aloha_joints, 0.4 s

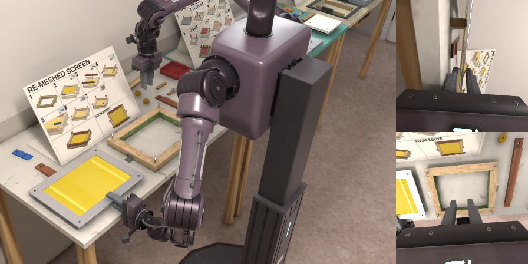R joints 110 15 -114 93 -71 18 -12, 481 -34 233, 0 0 -100, 0 -100 0, 22. L joints -29 42 -47 83 71 24 -37, 326 322 27, 100 0 0, 0 0 100, 16. Torso joints 823. Base. Camera -470 1061 1131, 43 -67 -61, -81 -59 7
[-0.510, 0.735, -0.827, 1.453, 1.235, 0.417, -0.643, 0.14, 1.920, 0.256, -1.982, 1.625, -1.231, 0.322, -0.216, 0.20, 0.823, 0.000, 0.000, 0.000]

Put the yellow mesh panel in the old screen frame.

[-0.510, 0.738, -0.827, 1.455, 1.233, 0.414, -0.643, 0.00, 1.920, 0.256, -1.982, 1.625, -1.231, 0.322, -0.216, 0.20, 0.823, 0.000, 0.000, 0.000]
